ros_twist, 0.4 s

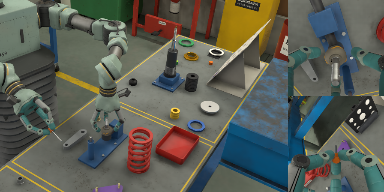R 593 -180 243, 90 8 -44, -40 -26 -88, 8, tips 0 -12 146, 11 6 146, -11 6 146. L 586 74 107, -1 0 -100, 94 35 -1, 59, tips 0 37 147, 33 -19 146, -32 -19 146. Base. Camera 1343 -671 995, -51 64 -57, 75 66 7

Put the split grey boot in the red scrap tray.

right_twist: {linear: {x: 0.000, y: 0.000, z: 0.000}, angular: {x: 0.00, y: 0.00, z: 0.00}}
right_gripper: {position: 0.000}
right_thumb: {thumb_x: 0.000, thumb_y: 0.000, thumb_z: 0.000}
right_index: {index_x: 0.000, index_y: 0.000, index_z: 0.000}
right_middle: {middle_x: 0.000, middle_y: 0.000, middle_z: 0.000}
left_twist: {linear: {x: 0.000, y: 0.000, z: -0.031}, angular: {x: 0.00, y: 0.00, z: 0.00}}
left_gripper: {position: 0.059}
left_thumb: {thumb_x: 0.000, thumb_y: 0.000, thumb_z: 0.000}
left_index: {index_x: 0.000, index_y: 0.000, index_z: 0.000}
left_middle: {middle_x: 0.000, middle_y: 0.000, middle_z: 0.000}
cmd_vel: {linear: {x: 0.000, y: 0.000}, angular: {z: 0.000}}
